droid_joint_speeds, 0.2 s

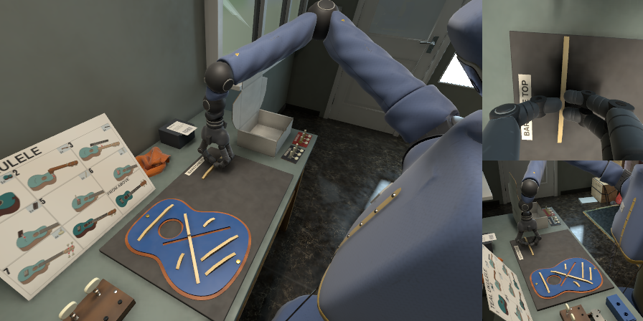R joints 115 22 -115 109 -69 17 -19, 704 -28 27, 0 0 -100, -97 -25 0, 1, tips 0 -13 159, 15 11 160, -15 11 160. Torso joints 508. Base. Camera 171 483 625, 49 -62 -62, -76 -65 6

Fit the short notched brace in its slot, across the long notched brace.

[0.09, 0.00, 0.07, 0.01, -0.07, 0.12, -0.07, 1.00, 0.000, 0.000, 0.000, 0.000, 0.000, 0.000, 0.000, 0.000, 0.000, -0.001, 0.000, 0.000, 0.00]
